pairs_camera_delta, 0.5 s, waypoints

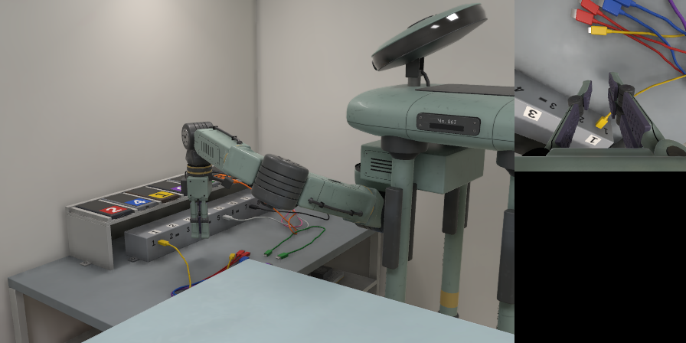R -145 149 1469, 1 97 24, -6 24 -97, 25. Base. Camera 570, -2 -97 -23

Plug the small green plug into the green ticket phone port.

position x=+92 y=+3 z=+18 rotation rx=-0.5 ry=-33.7 rz=-8.7 | base forward=+0 left=+0 turn_left=+0.0
